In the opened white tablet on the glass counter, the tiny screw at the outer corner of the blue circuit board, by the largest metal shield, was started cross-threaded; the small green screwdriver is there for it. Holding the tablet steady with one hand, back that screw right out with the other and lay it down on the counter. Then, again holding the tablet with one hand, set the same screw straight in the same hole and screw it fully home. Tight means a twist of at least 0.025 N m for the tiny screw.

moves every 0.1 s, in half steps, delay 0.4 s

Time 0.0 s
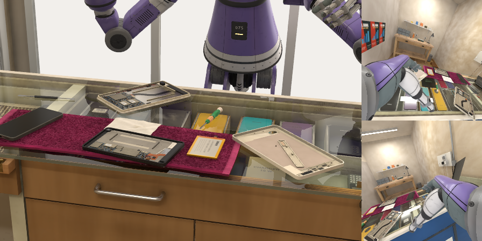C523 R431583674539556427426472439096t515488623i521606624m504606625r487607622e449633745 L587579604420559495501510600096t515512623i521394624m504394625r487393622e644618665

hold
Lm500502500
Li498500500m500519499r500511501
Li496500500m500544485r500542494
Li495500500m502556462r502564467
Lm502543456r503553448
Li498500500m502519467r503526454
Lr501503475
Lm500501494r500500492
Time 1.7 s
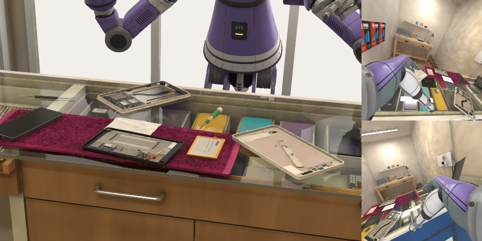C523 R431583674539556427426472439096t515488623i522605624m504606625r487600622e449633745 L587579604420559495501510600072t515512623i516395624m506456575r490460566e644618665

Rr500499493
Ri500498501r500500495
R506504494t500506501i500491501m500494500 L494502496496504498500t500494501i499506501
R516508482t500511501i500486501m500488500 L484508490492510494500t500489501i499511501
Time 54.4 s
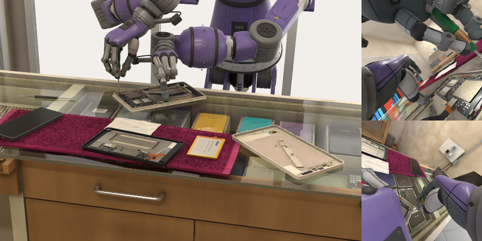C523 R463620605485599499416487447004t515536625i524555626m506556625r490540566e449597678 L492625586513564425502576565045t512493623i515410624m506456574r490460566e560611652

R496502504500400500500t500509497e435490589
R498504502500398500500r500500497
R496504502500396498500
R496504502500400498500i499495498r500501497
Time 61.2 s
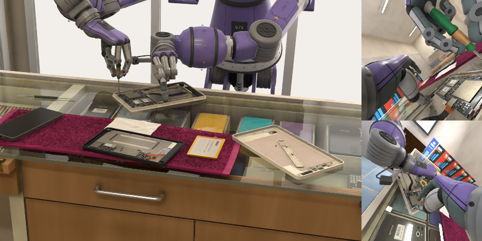C523 R462620605510599488592487464007t516536624i524559625m506558625r490541558e442593686 L491625586513564425502576565045t512493623i515410624m506456574r490460566e560611652

R500504500500542500500t499499500i500501500e469506544
R500504500502578500500r500500504
R502504502500596500500r500500503
R504504502498598500500m501500500
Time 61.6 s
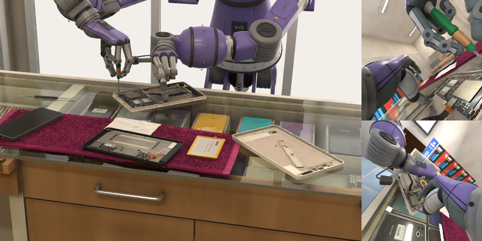C523 R462620605510599488592487464012t516534624i524560625m506561625r490541558e442593686 L491625586513564425502576565045t512493623i515410624m506456574r490460566e560611652

R506504500498594498500e485504536
R506504500498592498500
R506504498500596500500
R504504496500598500500
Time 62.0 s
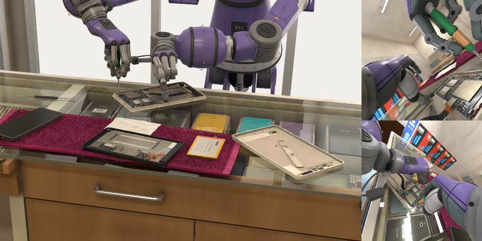C523 R462620605503599486567488426013t515533624i524561625m506561625r490540565e434594698 L491625586513564425502576565045t512493623i515410624m506456574r490460566e560611652

R502504496498602500500
R502504496498604500500
R502502496500602502500e559504413
R502502494502602502500t500501500m500499500
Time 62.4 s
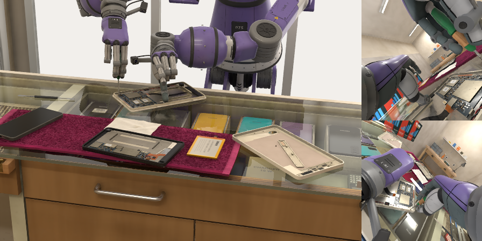C523 R462620605493599487506488401013t515533624i524561625m507561625r490540566e433595701 L491625586513564425502576565045t512493623i515410624m506456574r490460566e560611652

R502502496500574502500t500505500i500496500m500495500
R502502500500534502500 Lt500503500
Rt500505500i500496500m500495500
Ri500495500m499500500
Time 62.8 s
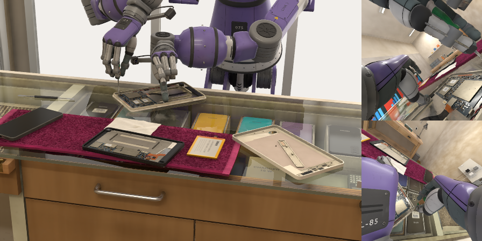C523 R462620605487599494438487422013t515533624i524561625m507561625r490540566e442597687 L491625586513564425502576565045t511493623i515410624m506456574r490460566e560611652

Rt500499500
Ri500495500
R500504500t500505498i499499499m500497499
Rt501511497i499498498m500495498r500501498
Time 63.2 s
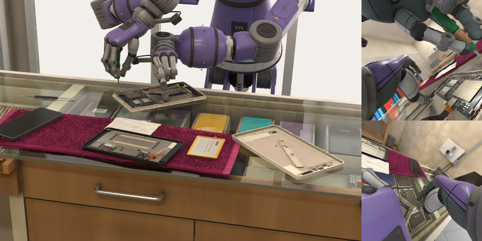C523 R462620605485599499417487446006t515536625i524557625m507557626r490540566e449597679 L491625586513564425502576565045t511493623i515410624m506456574r490460566e560611652

Ri498497498m500495498r500500497
Ri499496498
R498502500502472500500t500508498r500500497
R498502500502432500500r500500497e447494559
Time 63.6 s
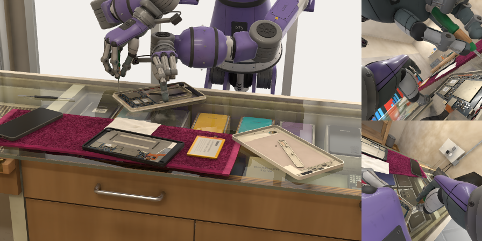C523 R462620605485599499417486446005t515536625i524554626m506557625r490540566e449597679 L491625586513564425502576565045t512493623i515410624m506456574r490460566e560611652

R496502504500406500500
R496504504500398500500r500501497
R498504504500398498500
R498504502500398498500
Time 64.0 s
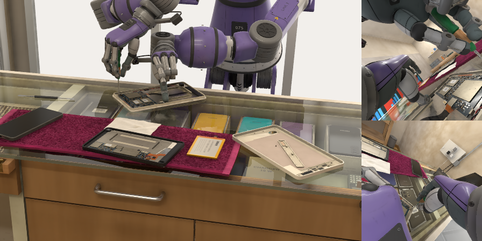C523 R463620605485599498421487441002t515538624i524555625m506555625r490540563e448597680 L491625586513564425502576565045t512493623i515410624m506456574r490460566e560611652

R496504502500396498500r500501498
R494504500500400498500
R494504500498402498500
R496502498498404498500r500501498
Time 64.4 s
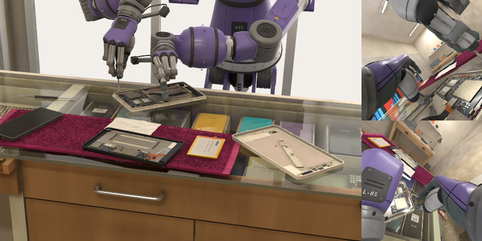C523 R463620605489599490476488404002t515539624i524555625m506555625r490541559e436596696 L492625586513564425502576565045t512493623i515410624m506456574r490460566e561611652

R496504498500402498500
R498504496500400498500
R500502498500418498500t500503499i499498499m500498499r500500501
R502502500500456500500t500501500i500501500m500500501
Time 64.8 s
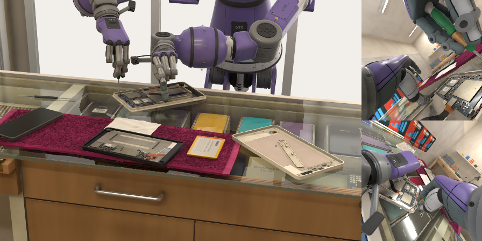C523 R462620605499599486546488412002t515539624i524556625m506555625r490542557e433594702 L491625586513564425502576565045t511493623i515410624m506456574r490460566e560611652

Rt500499500m500501500
Rt500499500i500502500m500502500
Rt500498500i500502500m500503500
Rt500497500i500503500m500504500 Lt501503500
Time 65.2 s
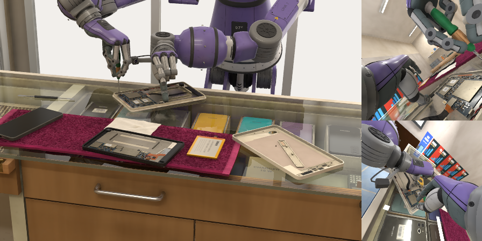C523 R462620605509599487590486458002t515538624i524555625m506555625r490543556e440594688 L491625586513564425502576565045t511493623i515410624m506456574r490460566e560611652

Rt500497500m500504500
hold
Rt500498500m500501500r500499503
Ri500501500r500498506
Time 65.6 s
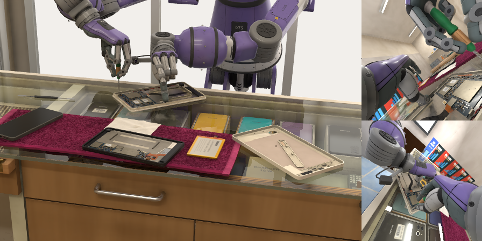C523 R462620605509599488592487464006t515537625i524558625m506557625r490543557e441593686 L491625586513564425502576565045t511493623i515410624m506456574r490460566e560611652

R500502498500522500500r500498507e482500526
R500504498500560500500r500499505
R502502502500568498500r500499504
R502502502500540498500
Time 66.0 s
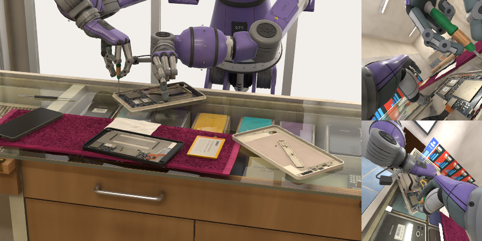C523 R462620605509599488592487464012t515534625i524560625m506561625r490543557e441593686 L491625586513564425502576565045t512493623i515410624m506456574r490460566e560611652

hold
hold
hold
R500504502500540500500
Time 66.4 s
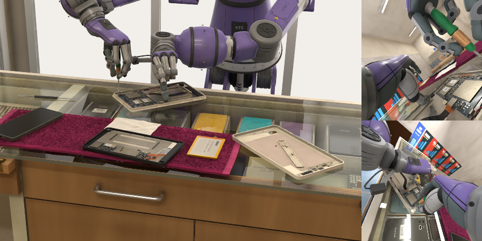C523 R462620605505599486577487437013t515533625i524561625m506561625r490540564e436594695 L492625586513564425502576565045t512493623i515410624m506456574r490460566e561611652

R502504500500578500500
R504504502500594500500e485504536
R504504500500592500500
R504504498500596500500
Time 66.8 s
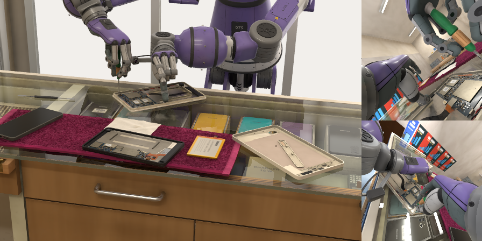C523 R462620605505599486573487433013t515533625i524561625m506561625r490540566e435594696 L492625586513564425502576565045t512493623i515410624m506456574r490460566e560611652

R504502496498600500500
R504504494498602500500
R502504494500604500500
R502502496500604502500e559504413
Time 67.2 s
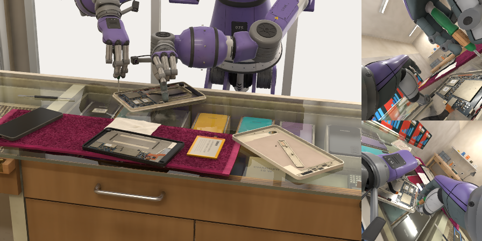C523 R462620605496599487523488403013t515533625i524561625m506561625r490540566e432594702 L492625586513564425502576565045t512493623i515410624m506456574r490460566e560611652

R502502496500602502500t500502499
R502502498500574502500t500506499i500496500m501496500
R502502498502534502500t500506500
Rt500504500i500496500m500496500
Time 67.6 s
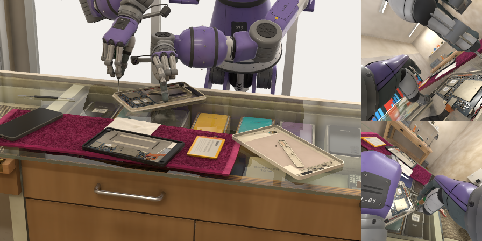C523 R462620605489599492453488412013t515533625i524561625m506561625r490540566e439597691 L491625586513564425502576565045t512493623i515410624m506456574r490460566e560611652

R498502500t500498500i500495500m499500500
hold
Ri500495500m500501500
Rt500503499i499499499m500499499
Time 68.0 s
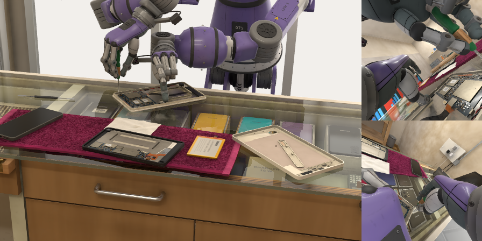C523 R463620605486599499417487446007t515537624i524558625m507558625r490540566e449597679 L492625586513564425502576565045t512493623i515410624m506456574r490460566e560611652

Rt501508498i499498498m500496498r500501498
Rt501510497i498497498m500495498r500500497
R500502500500498500500t501508498 Lt500504500
R498502500500470500500i499496499r500500497
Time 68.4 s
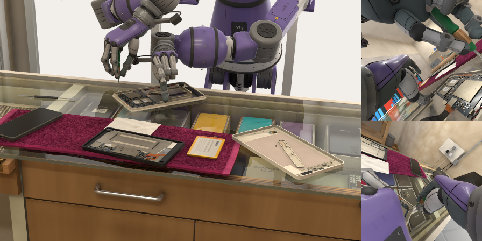C523 R463620605485599499416487447006t515535624i524554626m506558625r490540566e449597678 L491625586513564425502576565045t512493623i515410624m506456574r490460566e561611652

R498502502500432500500m500498499r500500497
R498504504500408500500t500507498e433492583
R498504504500398500500r500500497 Lt500503500
R498504504500396500500
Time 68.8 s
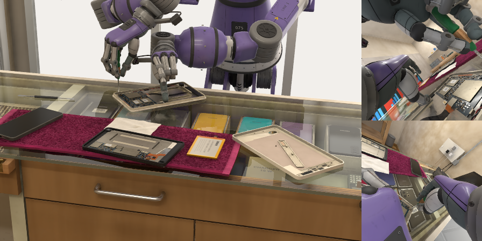C523 R463620605485599499417487446003t515538624i524555625m506556624r490540563e449597678 L492625586513564425502576565045t512493623i515410624m506456574r490460566e561611652

R496504502500396498500
R496502502500400498500r500501498
R494502500500400498500
R494504500500402498500
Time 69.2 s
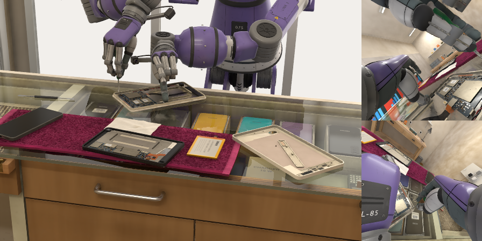C523 R463620605487599491460487409003t516538624i524555625m506556624r490540560e438596692 L492625586513564425502576565045t512494623i515410624m506456574r490460566e560611652

R494502498500402498500i499495498m500497499r500501499
R496504498500400498500
R496504496500398498500
R500502498500420500500r500501499
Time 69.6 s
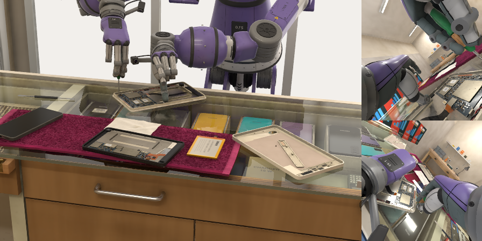C523 R462620605496599486530488405002t515539624i524555625m506556624r490541558e432594702 L491625586513564425502576565045t512493623i515410624m506456574r490460566e560611652

R502502500500458500500
Lt500504500
hold
hold
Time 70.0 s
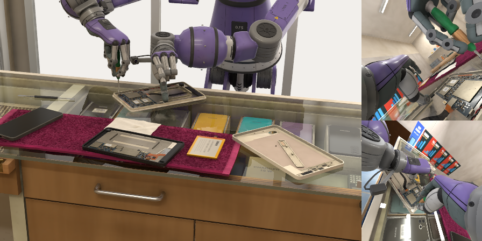C523 R462620605507599487584487447002t515539624i524555625m506556624r490542557e438594692 L491625586513564425502576565045t512493623i515410624m506456574r490460566e560611652

Rt500506498i499496499
Rt500503499i499498499m500499499
Rt500499500i500501500m500501500
hold
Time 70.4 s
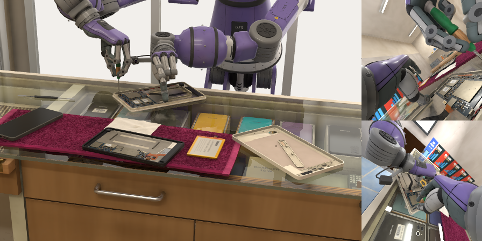C523 R462620605510599488592487464002t515538624i524554625m506556624r490543556e441593687 L491625586513564425502576565045t512493623i515410624m506456574r490460566e560611652

Rt500498500i500502500m500502500
Rt500498500i500502500m500503500
Rt500498500i500502500
Ri500502500m500502500
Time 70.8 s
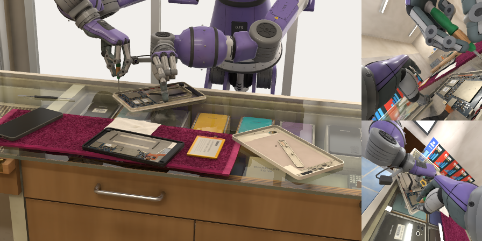C523 R462620605509599488592487464003t515538624i524555625m506557624r490543556e441593687 L491625586513564425502576565045t512493623i515410624m506456574r490460566e560611652

hold
R500502498500524500500t500499500i500502500r500498504
R500502498502564500500i500502500r500499505e461508565
R502502502500592500500t500498500i500502500r500499505 Lt499504499
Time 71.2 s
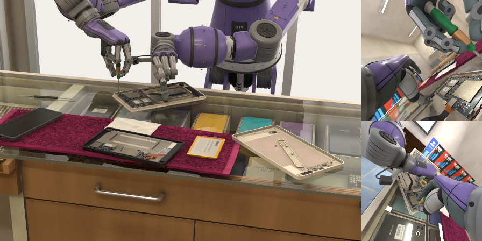C523 R462620605509599488592487464008t515535624i524557625m506560624r490543556e441593687 L491625586513564425502576565045t512493623i515410624m506456574r490460566e560611652

R504504502500598500500r500499506
R506502500498596498500m500500501r500499505
R506502500498596498500r500499504e492510522 Lt501503500
R504504500498594500500 Lt501502500
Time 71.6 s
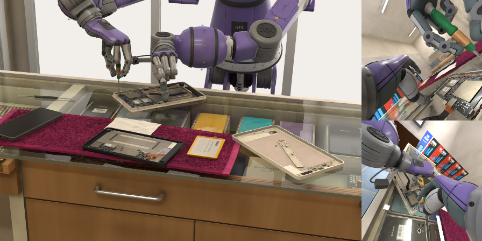C523 R462620605506599487583488446011t515534624i524559625m506560625r490541559e438594692 L491625586513564425502576565045t512493623i515410624m506456574r490460566e560611652

R504504496498596500500 Lt501501500
R504502494498600500500 Lt501501500
R502502496500602500500 Lt501500500
R502502496500604500500e555502415
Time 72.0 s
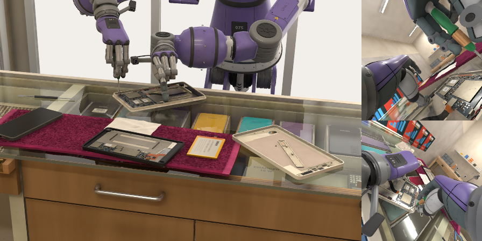C523 R462620605496599486529488405013t515533624i524561625m506561625r490540565e432594702 L491625586513564425502576565046t511494622i515410624m506456574r490460566e560611652

R502502496500606502500 Lt501500500
R502502496500588502500t500503501i500496501m500495500
R502502498500550502500t500504501 Lt502502501
R500502500500518502500t500504500i500495500m500495500 Lt502503501
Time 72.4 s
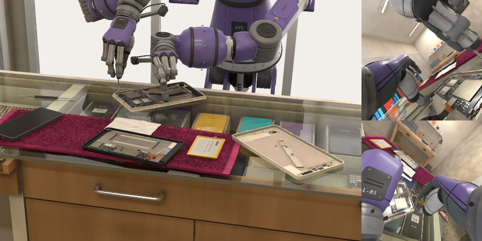C523 R462620605489599491461487409013t515533624i524561625m506561625r490540566e438597693 L491625586513564425502576565045t512493622i515410624m506456574r490460566e560611652

Rt500506499i500492499m500494499 Lt503504501
Rt500506499m500494499 Lt502504501
Rt501504499i499498499m500498499
Rt501508497i498498498m500498498r500500498 Lt501505500
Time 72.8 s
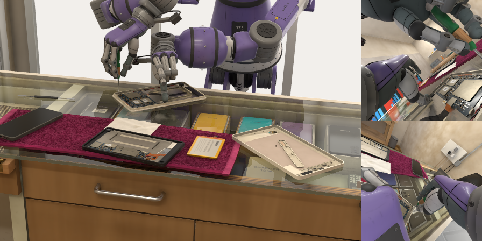C523 R463620605486599499417487445009t515535625i524558626m506557626r490540566e449597679 L492625586513564425502576565044t513493622i515410624m506456574r490460566e560611652

Rt501510497i498497498r500500497
R500502498500484500500i499495498m500496498
R498502500500448500500r500500497e457494545 Lt501506499
R496502502500416500500r500500497 Lt502506499
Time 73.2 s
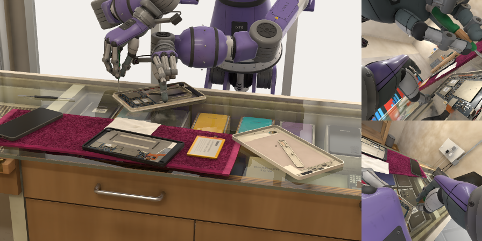C523 R463620605485599499417487447002t515537625i525554626m506554626r490540566e449597679 L492625586513564425502576565045t514493623i515410624m506456574r490460566e561611652

R496502504500400500500
R498502504500398498500r500501497 Lt502506500
R498502502500396498500 Lt502505500
R496502502500398498500 Lt502504500
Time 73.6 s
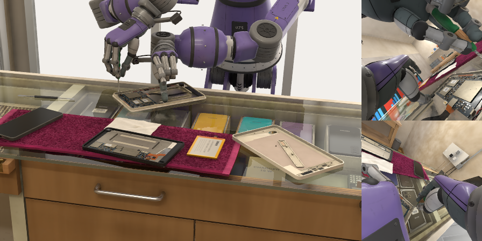C523 R463620605485599497426487434001t515538624i524554625m506554625r490540562e446597682 L492625586513564425502576565045t514493623i515410624m506456574r490460566e560611652

R496502500500402498500r500501498
R496502500500402498500 Lt501503499
R496502500498402498500
R496502498500402498500r500501498
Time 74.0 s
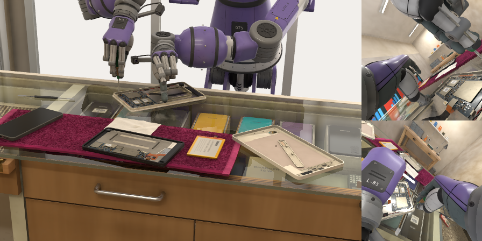C523 R462620605491599489488488401001t515538624i524554625m506554625r490541559e434595698 L492625586513564425502576565046t514494623i515410624m506456574r490460566e561611652

R496502498500400498500 Lt500502500
R498502498500406498500 Lt500501500
R502502498500442498500e533482444
R502502500 Lt499500500
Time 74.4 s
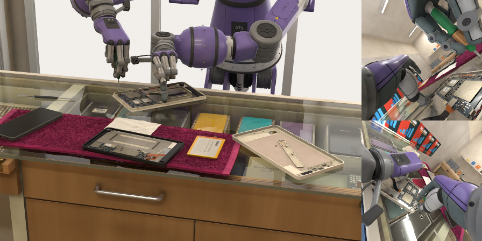C523 R462620605500599486555488417001t515539624i524555625m506554625r490542557e433594701 L491625586513564425502576565046t514494622i515410624m506456574r490460566e561611652

Lt500499500
hold
hold
R500502500500498500500 Lt500502501
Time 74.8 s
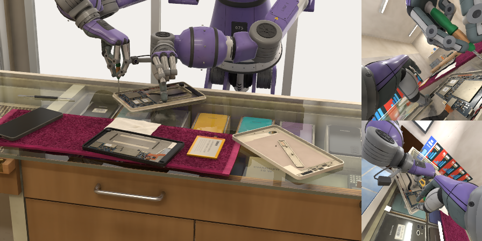C523 R462620605510599488592486463001t515538624i524554625m506554625r490543555e441593687 L491625586513565425502576565045t514494622i515410624m506456574r490460566e560611652

Lt501503501
hold
Lt500504501
Rt500504498i499497499m500498499 Lt500505501
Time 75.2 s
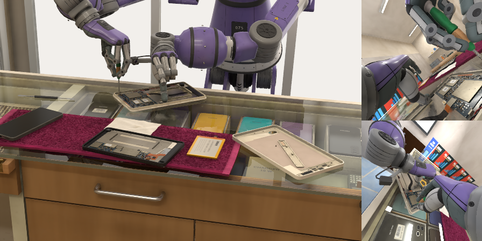C523 R462620605510599488592487463001t515538624i524554625m506554625r490543555e441592687 L492625586513564425502576565044t514492622i515410624m506456574r490460566e560611652

Rt500501500i500500501m500499500
Rt500499500i500501500m500501500 Lt501506500
Rt500499500i500502500m500502500 Lt501507499
Rt500498500i500503500m500503500
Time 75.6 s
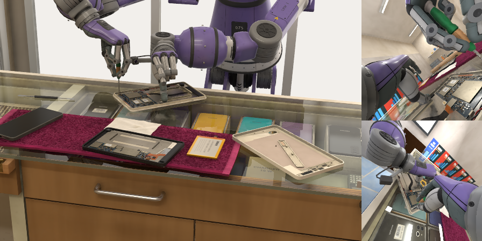C523 R462620605510599488592486464001t515538624i524554625m506554625r490543555e441592686 L491625586513564425502576565044t514493623i515410624m506456574r490460566e560611652

Rt500497500i500503500m500504500 Lt501508499
Rt500496500i500504500m500506500r500499504 Lt500508499
Rm500506500r500499505
Ri499502500m500503500r500499505 Lt501508499
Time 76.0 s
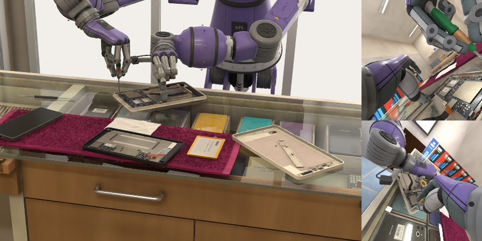C523 R462620605510599488592486464004t515537625i524556626m506555625r490543555e441592686 L491625586513564425502576565044t514493624i515410624m506456574r490460566e560611652

Rr500499506
R500502498502522500500m500499500r500499505
R500502500502562502500r500499505
R500502502500590502500 Lt501506500
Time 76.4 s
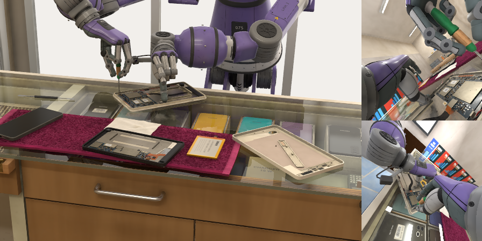C523 R462620605510599488592486464013t515533625i524560626m506561625r490542558e441592686 L491625586513564425502576565046t514494623i515410624m506456574r490460566e560611652

R502502502498600500500 Lt501505499
R506504500498598498500 Lt501504499
R506504500498594498500e490508526
R504502500498596498500 Lt501503500
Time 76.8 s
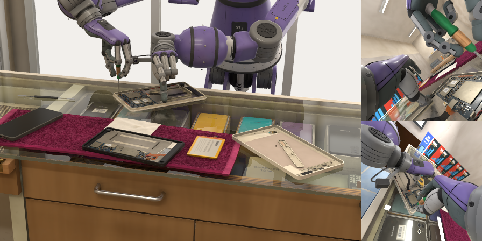C523 R462620605507599488584488447014t515532625i523561626m506562625r490541565e438593691 L491625586513564425502576565047t515495622i515410624m506456574r490460566e560611652

R504502498498598500500
R504502496498602500500 Lt501502499
R502502494500604500500 Lt501501499
R500502494500602502500e553502417 Lt501500499
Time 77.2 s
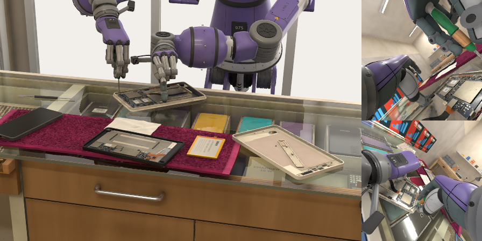C523 R462620605497599486531488406014t515532625i523561626m506561625r490540566e432594702 L492625586513564425502576565047t515495622i515410624m506456574r490460566e560611652

R500502496500602502500
R502502496500590502500t500505500i500495500m500496500 Lt500501500
R502502498500554502500t500506500i500494500m500495500
R500502500500522502500i500493500m500495500 Lt499501500
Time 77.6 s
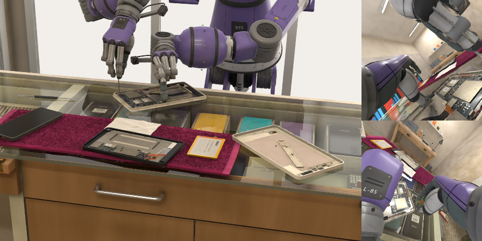C523 R462620605489599491462488408014t515532625i523561626m506561625r490540566e438597693 L492625586513564425502576565046t515494621i515410624m506456574r490460566e560611652

R498502502t500505500i500493500m500495500
Rt500502499i500497499m500499499 Lt499501500
Rt500506497i499497498m500498498r500500499
Rt501510496i499496497m500496497r500500497
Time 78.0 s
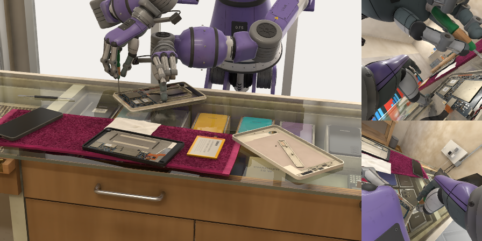C523 R463620605486599499417487445007t515536625i524557626m506558626r490540566e449597679 L492625586513564425502576565045t515493621i515410624m506456574r490460566e560611652

Ri499496498m500496498 Lt499500500
R498502500500488500500r500500497
R498502500500452500500r500500497e461494541
R498502502500418500500 Lt501501501
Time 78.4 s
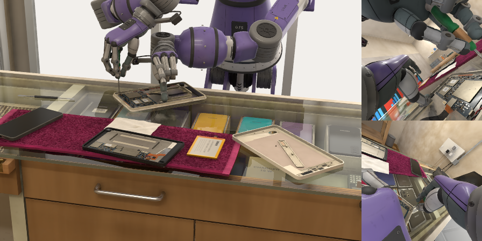C523 R463620605485599499416487447004t515537625i524554626m506557625r490540566e449597679 L492625586513564425502576565045t514493621i515410624m506456574r490460566e560611652

R498502504500402500500r500500497
R498502504500396500500 Lt502503502
R496502504500398500500t499509498r500501497
R496502502500398498500 Lt502504501
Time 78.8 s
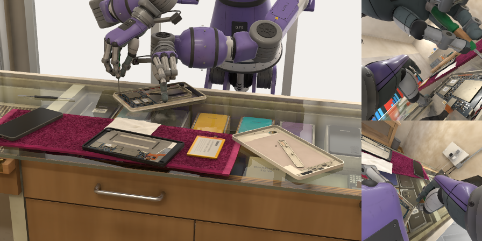C523 R463620605485599497425487435002t516538624i524553625m506556625r490541562e446596682 L492625586513564425502576565045t514493621i515410624m506456574r490460566e560611652

R494502500500398498500 Lt501504500
R494502500498402498500r500501498 Lt500505500
R494502498498404498500
R494502498500402498500
